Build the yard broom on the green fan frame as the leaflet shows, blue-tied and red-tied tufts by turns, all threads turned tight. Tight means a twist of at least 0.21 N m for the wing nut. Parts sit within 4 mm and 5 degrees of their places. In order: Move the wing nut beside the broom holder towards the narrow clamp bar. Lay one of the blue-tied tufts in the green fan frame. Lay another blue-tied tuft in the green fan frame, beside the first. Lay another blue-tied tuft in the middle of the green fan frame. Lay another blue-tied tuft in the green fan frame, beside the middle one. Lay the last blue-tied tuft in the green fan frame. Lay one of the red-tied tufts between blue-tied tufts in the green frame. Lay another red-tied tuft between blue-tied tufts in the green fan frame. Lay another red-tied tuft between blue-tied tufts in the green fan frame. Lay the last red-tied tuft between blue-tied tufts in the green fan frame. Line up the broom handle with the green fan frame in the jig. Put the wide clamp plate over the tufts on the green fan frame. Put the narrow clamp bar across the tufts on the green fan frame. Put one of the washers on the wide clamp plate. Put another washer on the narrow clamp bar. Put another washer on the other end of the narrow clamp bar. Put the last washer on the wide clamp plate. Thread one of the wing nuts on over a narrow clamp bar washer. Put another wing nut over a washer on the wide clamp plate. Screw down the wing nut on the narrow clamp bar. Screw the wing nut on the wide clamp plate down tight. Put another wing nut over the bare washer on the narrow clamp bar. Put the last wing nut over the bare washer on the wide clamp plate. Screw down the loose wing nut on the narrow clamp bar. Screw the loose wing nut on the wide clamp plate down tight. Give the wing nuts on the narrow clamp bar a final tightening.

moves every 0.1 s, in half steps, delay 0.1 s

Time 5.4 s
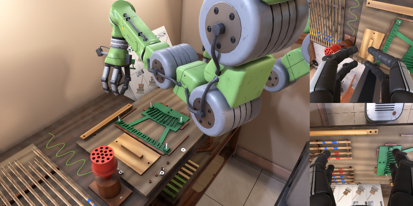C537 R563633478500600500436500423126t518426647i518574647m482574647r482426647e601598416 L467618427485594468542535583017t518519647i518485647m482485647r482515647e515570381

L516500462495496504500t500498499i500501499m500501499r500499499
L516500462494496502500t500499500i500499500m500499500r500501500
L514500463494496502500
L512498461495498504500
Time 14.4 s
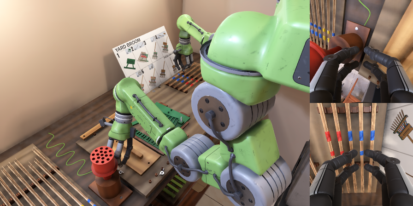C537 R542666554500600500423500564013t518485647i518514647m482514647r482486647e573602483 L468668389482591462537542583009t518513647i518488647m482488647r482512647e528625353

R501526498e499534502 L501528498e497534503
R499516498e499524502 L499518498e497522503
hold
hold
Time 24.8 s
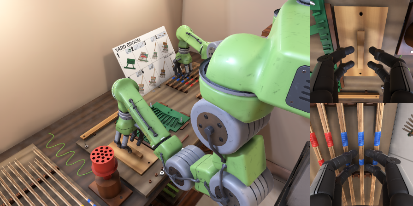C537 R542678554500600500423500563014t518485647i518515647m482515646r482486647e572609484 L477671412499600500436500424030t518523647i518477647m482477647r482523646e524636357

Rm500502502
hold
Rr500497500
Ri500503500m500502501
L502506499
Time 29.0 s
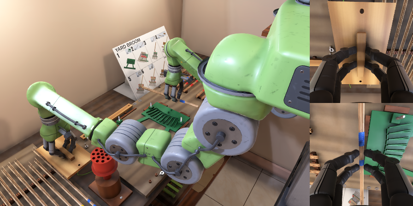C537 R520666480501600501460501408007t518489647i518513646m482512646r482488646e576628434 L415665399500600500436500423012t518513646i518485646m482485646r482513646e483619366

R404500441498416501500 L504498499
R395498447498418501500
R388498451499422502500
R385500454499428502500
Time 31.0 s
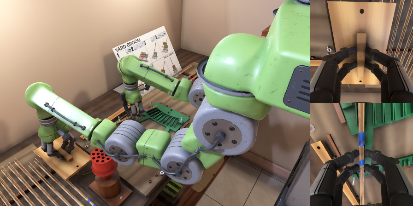C537 R477674461500600500556500417007t518489647i518513646m482512646r482488646e548627435 L415665399500600500436500423012t518513646i518485646m482485646r482513646e484620366

R502512499500496500500
R502514499
R502512499
R504510499
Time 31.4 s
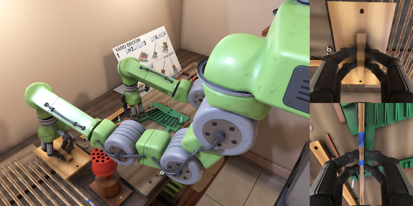C537 R476677461501600500558500418007t518489647i518513646m482512646r482488646e548628435 L415665399500600500436500423012t518513646i518485646m482485646r482513646e484620366

R504508501
R502504501
hold
hold
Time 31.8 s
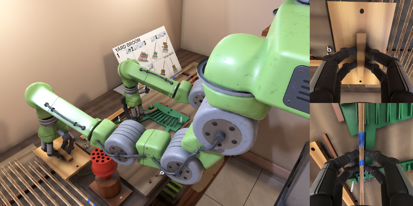C537 R476678461500600500558500418007t518489647i518513646m482512646r482488646e548629435 L415665399500600500436500423012t518513646i518485646m482485646r482513646e484620366

R504498499t500503499i500496499m500497499r500504499
R504496499t500501500i500499500m500499500r500501500
R504494499t500499500i500501500m500501500r500499500
R502488501t500499500i500501500m500501500r500499500
R502474501t500498500i500502500m500502500r500498500
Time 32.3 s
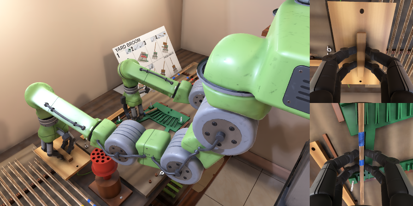C537 R476677461501600500558500418010t518488647i518514647m482513647r482487647e548628435 L415665399500600500436500423012t518513646i518485646m482485646r482513646e484620366

R506460505t500497500i500503500m500503500r500497500
R517452522500510500500
R530452547500526500500t500497500i500501500
R547470574501550502500
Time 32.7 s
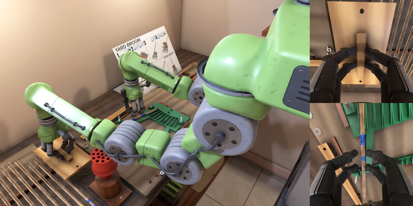C537 R479668466500600500550500414015t518485647i518516647m482516647r482485647e549625437 L415665399500600500436500423012t518513646i518485646m482485646r482513646e484620366

R556488592501568504500
R560498597501576504500
R557498594501578502500
R553500589501578502500
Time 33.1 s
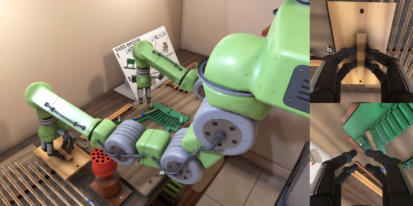C537 R490667483498600501507501400016t518484647i518516647m482516647r482484647e554624443 L415665399500600500436500423012t518513646i518485646m482485646r482513646e484620366

R552498585501578504500
R551498581501578504500
R551498581501578504500e519496536
R549498582500578506500e517496537
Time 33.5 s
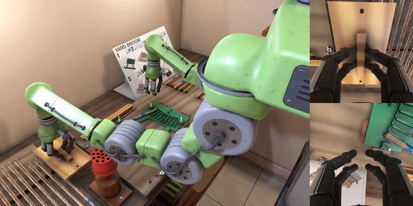C537 R502667504497600503444501417016t518484647i518516647m482516647r482484647e561622452 L415665399500600500436500423012t518513646i518485646m482485646r482513646e484620366

R548498580500578506500e517492537
R548498580500578506500e516486539
R550498579500578506500e514486540
R551498581498576507500e514484542
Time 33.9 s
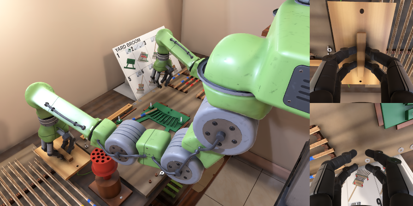C537 R512667521494600504408496461016t518484647i518516647m482516647r482484647e565620460 L415665399500600500436500423012t518513646i518485646m482485646r482513646e484620366

R551498583498576507500
R552498585498578507500
R552496587498578507500
R555496590498578507500
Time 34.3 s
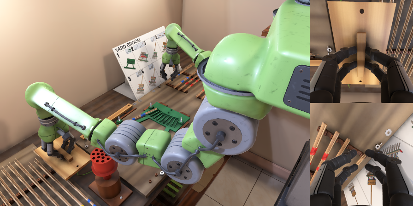C537 R522667537493600505401492511016t518484647i518516647m482516647r482484647e568616467 L416665399500600500436500423012t518513646i518485646m482485646r482513646e484620366

R556498592498574507500
R552506585498562507500
R544514573500546506500
R527524542501526504500
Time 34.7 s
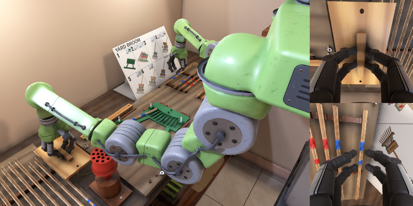C537 R535669557491599506421489560016t518484647i518516647m482516647r482484647e572606482 L416665399500600500436500423012t518513646i518485646m482485646r482513646e484620366

R510528514
R502520499
Lt500479489i500532482m500531483r500471484
hold
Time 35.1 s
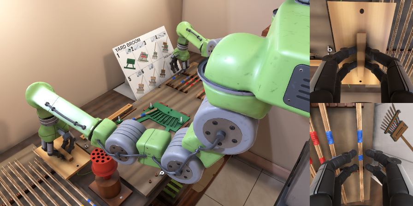C537 R536673560491599507424488563016t518484647i518516647m482516647r482484647e573606484 L416665399500600500436500423012t518513646i518485646m482485646r482513646e484620366

hold
hold
hold
R500498494
hold
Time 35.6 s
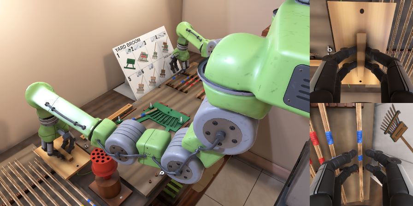C537 R536673559491599508423488563016t518484647i518516647m482516647r482484647e573607484 L416665399500600500436500423012t518513646i518485646m482485646r482513646e484620366

hold
hold
R501504498t500502500i500498500m500498500r500501500
R499514498
R501518496i500499500
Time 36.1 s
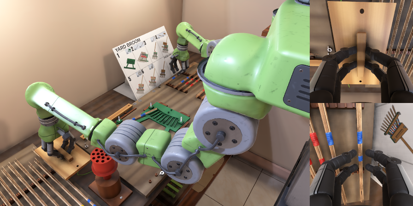C537 R535674559491599508423488563015t518485647i518515647m482515647r482484647e572607484 L416665399500600500436500423012t518513646i518485646m482485646r482513646e484620366

R501516496
R501514498
R501510498
R503504497
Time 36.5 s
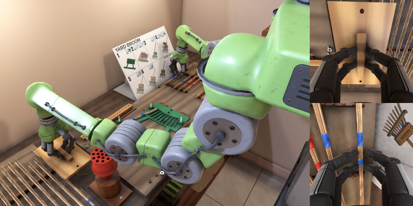C537 R535678559491599507423488563013t518486647i518515647m482514647r482485647e572608484 L416665399500600500436500423012t518513646i518485646m482485646r482513646e484620366

hold
hold
hold
Rt500506500i500495500m500495500r500505500
hold
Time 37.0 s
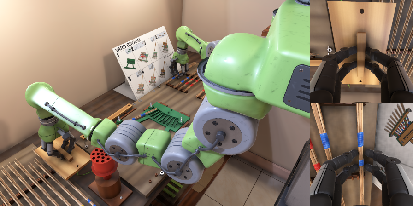C537 R535679559491599508423488563011t518486647i518514647m482514647r482486647e572608484 L416665399500600500436500423012t518513646i518485646m482485646r482513646e484620366

Rt500504500i500495500m500495500r500506500
Rt500503498i500498499m500498499r500503499
Rt500506497i500494497m500494497r500506497
hold
R501486498
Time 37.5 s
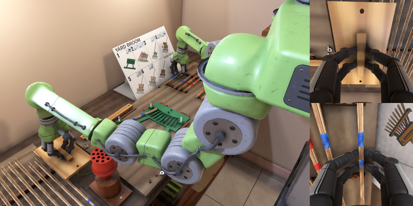C537 R536679559491599507423488563007t518488647i518512647m482512647r482488647e572608484 L416665399500600500436500423012t518513646i518485646m482485646r482513646e484620366

R501466496
R502450485502498499500
R505440461502492499500e507518473
R509448431501480498500
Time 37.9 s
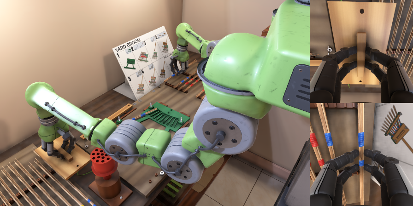C537 R535673559491599508423488562007t518489647i518512647m482511647r482488647e573608482 L416665399500600500436500423012t518513646i518485646m482485646r482513646e484620366

R510470399501460496500
R510492378502444493500
R509498372502434491500
R504500372502430491500
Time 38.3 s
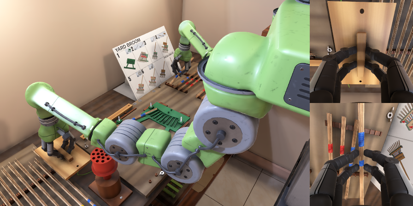C537 R537666536491599509407489535007t518489647i518512647m482511646r482488647e578621461 L416665399500600500436500423012t518513646i518485646m482485646r482513646e484619366

R501502375500424492500
R496502378500422492500
R491502384502420491500
R485502390501418489500
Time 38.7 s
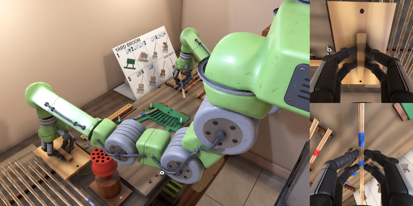C537 R536665510493599507402494481007t518489647i518512647m482511646r482488647e582628443 L416665399500600500436500423012t518513646i518485646m482485646r482513646e483619366

R478502396499418490500
R470502403498418492500
R463502409498418494500
R458500414500418494500
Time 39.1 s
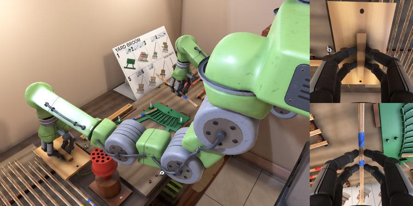C537 R530666489495600505430500429007t518489647i518512647m482511646r482488647e583630434 L415665399500600500436500423012t518513646i518485646m482485646r482513646e483619366

R451500418500420494500
R442500423498420494500
R436500429498420494500
R428500433499420496500
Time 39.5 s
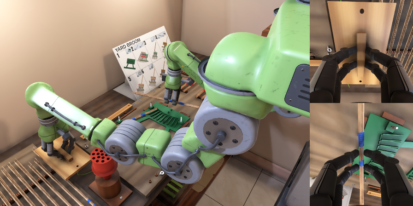C537 R519666475497600504475503403007t518489647i518512647m482511646r482488647e581631431 L416665399500600500436500423012t518513646i518485646m482485646r482513646e483619366

R421500436497420497500
R413498436497420497500
R404498436498422499500
R407506444498432501500
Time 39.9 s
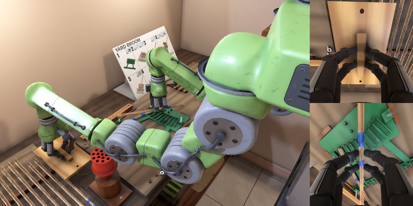C537 R499666459500600501540501409007t518489647i518512647m482511646r482488647e564629430 L415665399500600500436500423012t518513646i518485646m482485646r482513646e484620366

R418518455498450501500
R445528470501470502500
R478534488501488502500
R499530498
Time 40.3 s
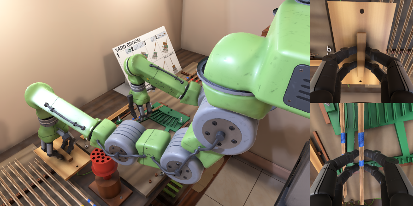C537 R484671451502600501568499427007t518489647i518512647m482511646r482488647e554630430 L415665399500600500436500423012t518513646i518485646m482485646r482513646e484620366

hold
hold
hold
R502500499501500502500
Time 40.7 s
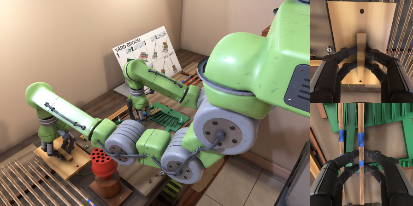C537 R484674451501600500568500426007t518489647i518512647m482511646r482488647e555632430 L416665399500600500436500423012t518513646i518485646m482485646r482513646e484620366

hold
hold
R502504501500498500500
R502512501
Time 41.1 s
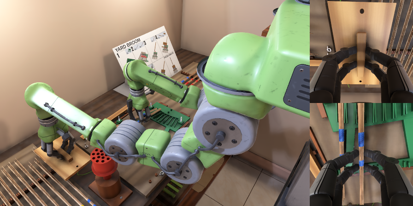C537 R484674451500600501568500427007t518489647i518512647m482511646r482488647e555632430 L415665399500600500436500423012t518513646i518485646m482485646r482513646e484619366

R504516501500498500500
R504516501
R502512501
R502508501
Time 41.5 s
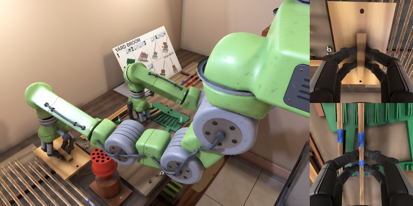C537 R484678451501600501569500427007t518489647i518512647m482511646r482488647e556634429 L415665399500600500436500423012t518513646i518485646m482485646r482513646e484620366

hold
R504500499
hold
hold
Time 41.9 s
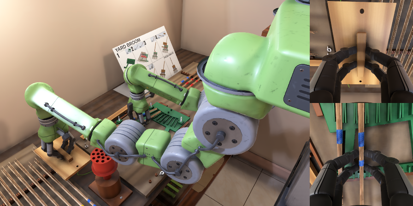C537 R484679452500600501569500427007t518489647i518512647m482511646r482488647e556634429 L415665399500600500436500423012t518513646i518485646m482485646r482513646e484620366

hold
hold
R505498503
hold
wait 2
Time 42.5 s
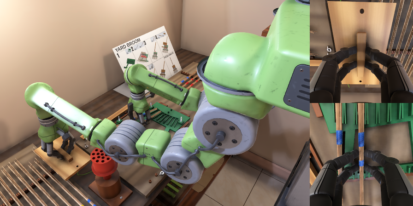C537 R484679452500600501569500427007t518489647i518512647m482511646r482488647e556634430 L415665399500600500436500423012t518513646i518485646m482485646r482513646e484619366

Rt500502499i500497499m500497499r500503499
R502496501t500499500i500499500m500499500r500501500
R502494501i500501500m500501500r500499500
R502488499t500499500i500502500m500502500r500498500
R504472499t500498500i500503500m500503500r500498500
R506458505500502500500t500497500i500503500m500503500r500497500
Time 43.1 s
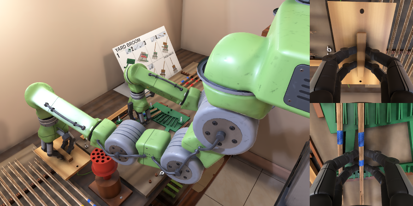C537 R484677452500600501569500427010t518487647i518514647m482513647r482486647e556633430 L415665399500600500436500423012t518513646i518485646m482485646r482513646e484619366

R518450526500514500500t500496500
R534452551500528500500
R552468577500552500500
R560488593500572500500t500500499
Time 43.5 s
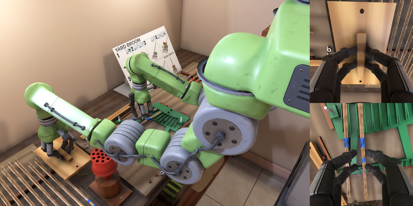C537 R489667459500600501557501418017t518483647i518516647m482516647r482484647e559628433 L415665399500600500436500423012t518513646i518485646m482485646r482513646e484619366

R562498597500580500500
R558500591500580500500
R556500586500580500500
R556498584500582500500
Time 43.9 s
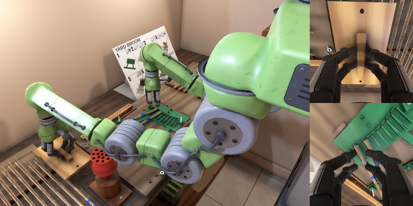C537 R501667479500600500502500400017t518483646i518516647m482516647r482484647e565626440 L415665399500600500436500423012t518513646i518485646m482485646r482513646e484619366

R553498582500582500500
R553498580502580499500
R551498581502580499500e514474533 Le497500503
R550498579502580501500
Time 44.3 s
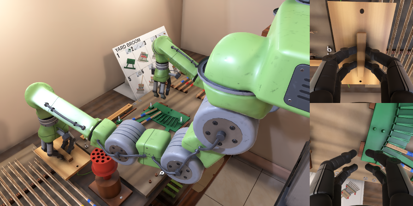C537 R513667496500600500445500417017t518483646i518516647m482516647r482484647e569622447 L415665399500600500436500423012t518513646i518485646m482485646r482513646e483620366

R552498579502580501500
R552498579500580500500
R553496580500580500500
R553498582502582499500
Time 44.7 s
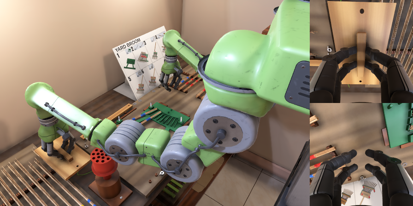C537 R524667513500600500407500462017t518483646i518516647m482516647r482484647e572617455 L415665399500600500436500423012t518513646i518485646m482485646r482513646e484620366

R554500584502582499500
R556498586502580501500
R559498589502580501500
R560498593502578501500e511478566
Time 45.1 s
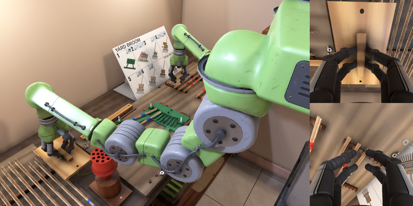C537 R534667529500600499401500514017t518483646i518516647m482516647r482484647e574613463 L415665399500600500436500423012t518513646i518485646m482485646r482513646e484620366

R555504588502568499500e508484564 Le497500503
R547514574502552499500
R530522545502528501500
R513528517502510501500
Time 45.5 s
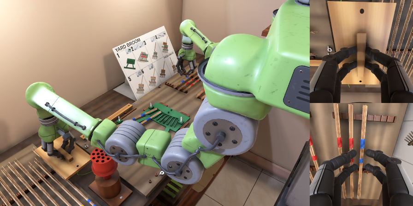C537 R547669549500600499422501563017t518483646i518516647m482516647r482484647e577608478 L416665399500600500436500423012t518513646i518485646m482485646r482513646e484620366

R504520501
hold
R499500496
hold
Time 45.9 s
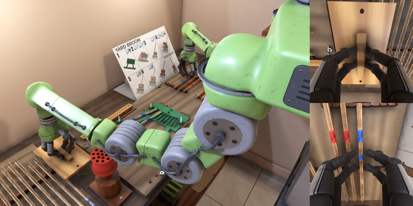C537 R548673550500600500423500564017t518483646i518516647m482516647r482484647e577610478 L416665399500600500436500423012t518513646i518485646m482485646r482513646e484620366

R501500498t500502501i500498500m500499500r500502500
R501506498t500503499i500494498m500495498r500506498
R501514496t500502500i500498500m500499500r500502500
R501518496
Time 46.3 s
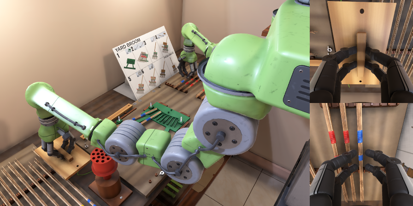C537 R548674550500600500423500564014t518485647i518515647m482515647r482485647e577610478 L416665399500600500436500423012t518513646i518485646m482485646r482513646e484620366

R501518496
R501512498i500501500r500499500
R503510497
hold
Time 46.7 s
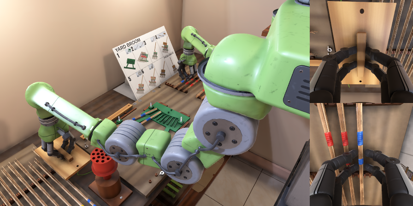C537 R548678550500600500423500564012t518486646i518514647m482514647r482486647e577612478 L416665399500600500436500423012t518513646i518485646m482485646r482513646e484620366

hold
hold
R501500498r500498501
Rt500505500i500495500m500495500r500504501
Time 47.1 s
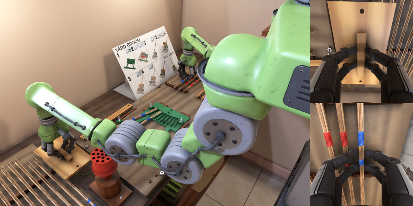C537 R548678550500600500423500564012t518486647i518514647m482514647r482487646e577612478 L416665399500600500436500423012t518513646i518485646m482485646r482513646e484620366

hold
Rt500505500i500495500m500495500r500505500
Rt500502499i500497498m500496498r500504498
Rt500503498i500495497m500494497r500506497
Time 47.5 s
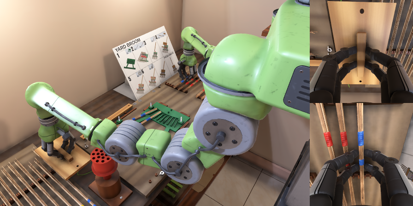C537 R548678550500600500423500564008t518488647i518512647m482512647r482489648e577612478 L416665399500600500436500423012t518513646i518485646m482485646r482513646e483620366

hold
R501488498i500495498
R501470498m500495498
R500450485500496500500
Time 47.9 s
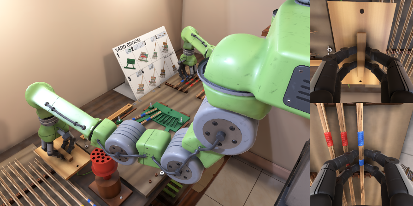C537 R548676550500600500423500564007t518488646i518512646m482512647r482489647e577611478 L416665399500600500436500423012t518513646i518485646m482485646r482513646e483620366

R496436464500490500500
R491446434500472500500
R486470402500448500500
R480492383498430499500
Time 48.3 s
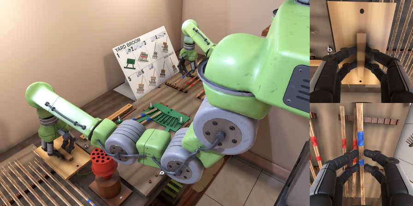C537 R545666537499600501411499546007t518488646i518512646m482512647r482489647e578613466 L416665399500600500436500423012t518513646i518485646m482485646r482513646e484620366

R477498380498420499500e508542419 Le497496503
R475500386498418499500
R475502393498418499500
R474500397498418499500
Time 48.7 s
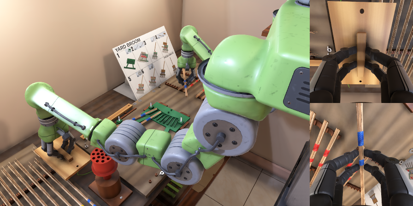C537 R540666514500600502401500490007t518488646i518512646m482512647r482489647e581621449 L415665399500600500436500423012t518513646i518485646m482485646r482513646e483620366

R471500402498420499500
R469500407498420499500
R467500410498418499500
R464500413498418499500
